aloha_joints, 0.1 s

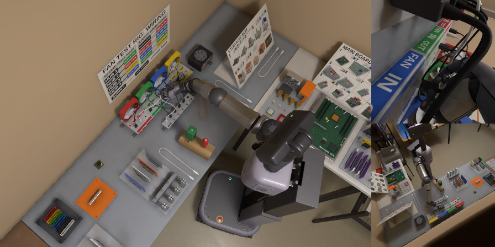R joints 89 21 -22 57 -58 63 -23, 628 -370 851, 79 -25 -56, 33 94 5, 2, tips 15 32 89, 14 56 93, 6 38 53, -9 36 46. Torso joints 825. Base. Camera 344 392 2443, 7 -36 -93, -96 -29 5
[1.562, 0.375, -0.390, 0.994, -1.018, 1.092, -0.394, 0.02, 0.015, 0.032, 0.089, 0.014, 0.056, 0.093, 0.006, 0.038, 0.053, -0.009, 0.036, 0.046, 0.825, 0.000, 0.000, 0.000]

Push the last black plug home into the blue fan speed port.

[1.568, 0.374, -0.392, 0.999, -1.020, 1.092, -0.393, 0.00, 0.021, 0.060, 0.062, 0.025, 0.020, 0.060, 0.006, 0.038, 0.053, -0.009, 0.036, 0.046, 0.825, 0.000, 0.000, 0.000]
